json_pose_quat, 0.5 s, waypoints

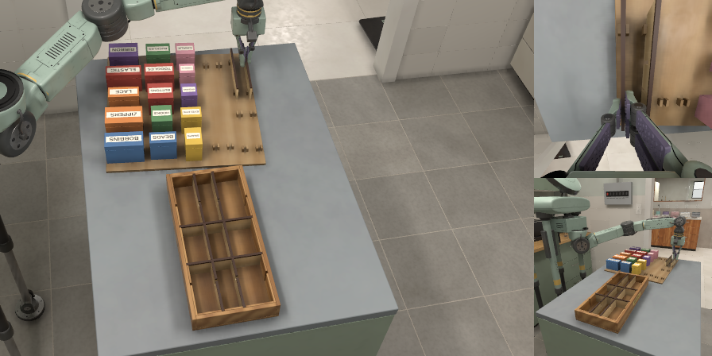R 832 269 923, 0 0 -100, -100 9 0, 4. Base. Camera 462 -1129 2136, 21 61 -76, 97 -23 8
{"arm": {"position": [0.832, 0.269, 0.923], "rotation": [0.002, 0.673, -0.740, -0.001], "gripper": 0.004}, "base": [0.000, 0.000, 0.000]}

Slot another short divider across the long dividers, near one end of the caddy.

{"arm": {"position": [0.829, 0.259, 0.989], "rotation": [0.001, 0.664, -0.748, 0.000], "gripper": 0.000}}
